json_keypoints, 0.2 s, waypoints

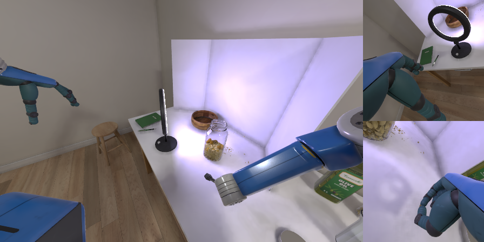R 446 -125 785, 0 0 -100, 73 -69 0, 0, tips 17 37 106, 19 53 108, 6 44 69. L 362 494 1165, 0 0 -100, -100 0 0, 96, tips 15 12 123, 21 -106 124, 4 -106 125. Base. Camera 139 26 1347, 81 22 -55, 26 -97 0
{"right": {"points": [445.6, -124.9, 905.1, 438.5, -117.9, 785.1, 453.0, -131.6, 785.1], "thumb": [17.3, 36.7, 105.8], "index": [19.0, 52.6, 107.8], "middle": [6.4, 43.5, 68.8]}, "left": {"points": [362.5, 493.7, 1284.7, 304.3, 493.6, 1164.8, 420.3, 493.7, 1164.5], "thumb": [15.1, 12.0, 123.1], "index": [21.2, -105.7, 124.2], "middle": [4.1, -106.2, 125.3]}, "base": [0.0, 0.0, 0.000]}

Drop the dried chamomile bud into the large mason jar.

{"right": {"points": [454.0, -120.9, 947.9, 446.0, -114.8, 827.9, 462.0, -127.0, 827.9], "thumb": [17.4, 38.6, 105.0], "index": [19.0, 51.2, 107.1], "middle": [6.3, 43.5, 68.6]}, "left": {"points": [362.4, 493.2, 1284.7, 304.2, 493.2, 1164.8, 420.2, 493.2, 1164.7]}, "base": [0.0, -0.1, 0.001]}
